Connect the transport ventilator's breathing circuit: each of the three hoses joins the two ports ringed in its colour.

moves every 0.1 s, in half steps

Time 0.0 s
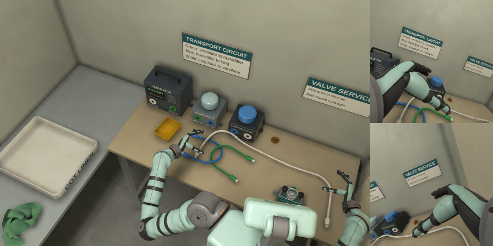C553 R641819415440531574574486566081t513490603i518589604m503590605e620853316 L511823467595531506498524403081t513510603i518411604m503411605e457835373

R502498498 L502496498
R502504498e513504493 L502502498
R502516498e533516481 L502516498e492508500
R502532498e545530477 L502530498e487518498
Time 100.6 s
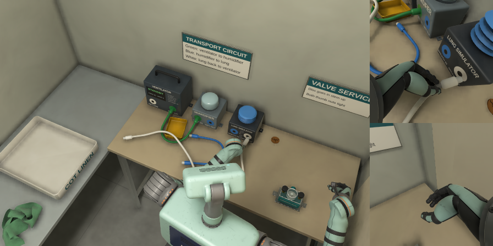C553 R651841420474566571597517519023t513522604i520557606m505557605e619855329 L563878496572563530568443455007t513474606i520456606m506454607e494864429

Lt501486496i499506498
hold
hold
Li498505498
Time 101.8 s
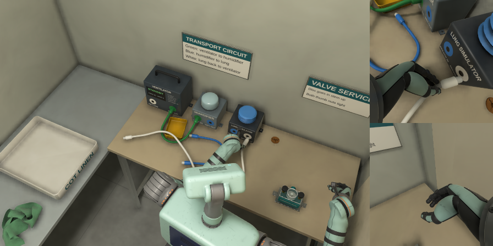C553 R651841420474566571597517519023t513522604i520557606m505557605e619855329 L564878496577560522564431466006t513474606i521455606m505454606e496862429

L497498504472496484500
L495498503472496484500
L496498501472496484500e504490515
L496500501472494484500
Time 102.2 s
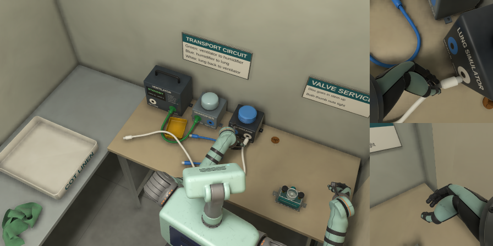C553 R651841420474566571597517519023t513522604i520557606m505557605e619855329 L564878497583554512556418484006t513474606i521455606m505454606e498860432

L495500503472494484500
L497500504474496486500
L498498502485498492500
L498496500
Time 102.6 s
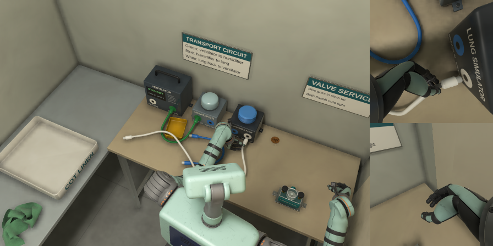C553 R651841420474566571597517519023t513522604i520557606m505557605e619855329 L564879497588548506548412501006t513474606i521455606m505454606e500858434

hold
L498496498500500500500
hold
hold
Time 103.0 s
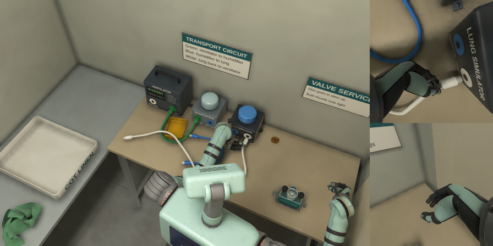C553 R651841420474566571597517519023t513522604i520557606m505557605e619855329 L564879497588548506548412501006t513474606i521455606m505454606e500858434

L498500502506496497500
L499500504513494494500
L501498508509496495500
L503498510
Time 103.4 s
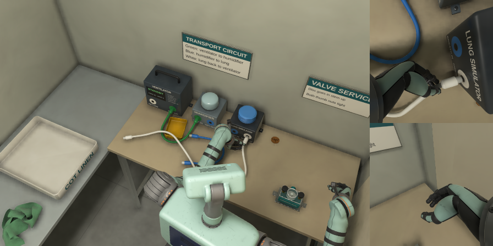C553 R651841420474566571597517519023t513522604i520557606m505557605e619855329 L565879499589545511545411498006t513474606i521455606m505454606e498860433

L503498510
L503498508
L501496506
Lm500507497
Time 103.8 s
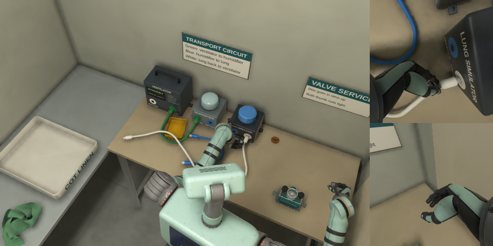C553 R651841420474566571597517519023t513522604i520557606m505557605e619855329 L565879500589545511545411498006t512474606i521455606m505454606e499859434

Lt501484496i498507498
Lt501483495m499508496
Lt501481494i498508497m499509496
L505498509t502479493i498508496m498510495
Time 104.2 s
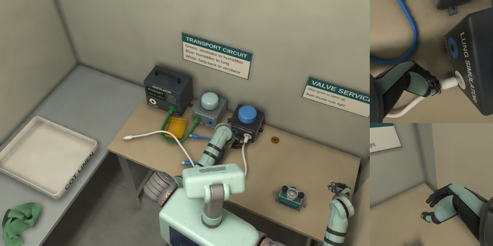C553 R651841420474566571597517519023t513522604i520557606m505557605e619855329 L565879500589545511545411498006t513474606i521457606m506454606e499858434

L508498517t502478493i498508497
L509498521
L511498522t502481494i497508497m500509496
L513496522t502486496i498505498m501506497
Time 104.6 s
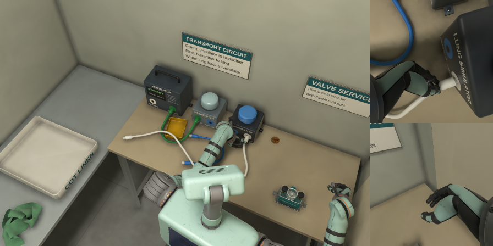C553 R650841419474565571597517520023t513522604i520557606m505557605e619855329 L567879502589545511545411498005t511473606i521457606m504455606e500856437

L515496522
L515500522
L515504522
L512502518
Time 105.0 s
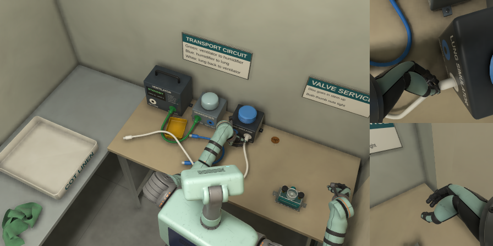C553 R650841419474565571597517520023t513522604i520557606m505557605e619855329 L567879504589545511545411498005t511473606i521456606m505454606e500855439

L512502518m500507498
L510500516
L508498513
L505498507
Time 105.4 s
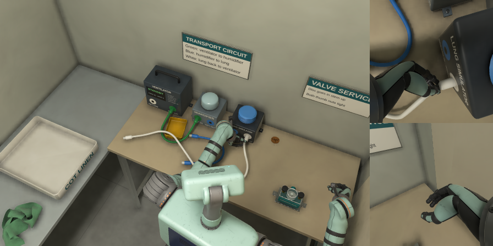C553 R650841419474565571597517519023t513522604i520557606m505557605e619855329 L567879504589545511545411497005t512473606i521456606m505455606e500856438

L500498498
L499498494
L497498494e493506495
L497498495t502485496
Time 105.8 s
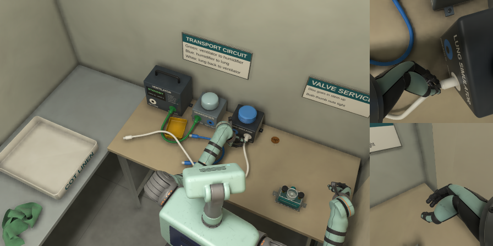C553 R651841420474566571597517519023t513522604i520557606m505557605e619855329 L566879503589545512545411498005t512473606i521456606m505454606e499857437

Lt502484496i498506498m499508497
Lt502482495i498507498
Lt502481494m499509496
Lt502480493i497508497
Lt502478493i497508497m500510495
